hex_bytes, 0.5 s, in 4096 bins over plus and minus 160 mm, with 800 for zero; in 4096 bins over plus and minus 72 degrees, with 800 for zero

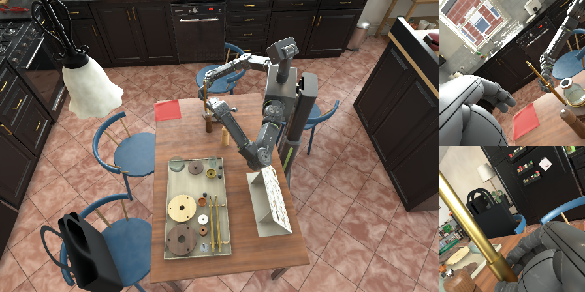R -108 1338 1385, 29 29 -91, -94 -6 -32, 13, tips 13 26 104, 18 52 105, 3 52 105, -11 50 102, -23 49 92. L -28 1029 971, -8 97 24, 31 26 -91, 67, tips 13 1 105, 20 -79 105, 6 -79 105, -9 -34 55, -18 -33 50. Base. Camera 1516, 0 81 58, 100 0 0

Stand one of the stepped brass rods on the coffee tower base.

7C77EB817800800800FFF8008008008008008008008008008008008008008008008008008008008008002BB800800800800800800800800800800800800800800800800800800
